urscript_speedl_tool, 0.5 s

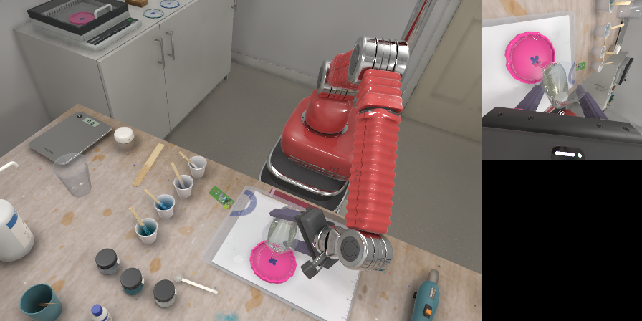R 163 758 482, -42 68 60, -46 -73 51, 76. Camera 843, 5 73 68, 100 -7 0

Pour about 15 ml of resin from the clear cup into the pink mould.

speedl(in_tool([-0.005, 0.007, -0.005, 0.15, 0.19, 0.19]), a=5)
rq_move(110)
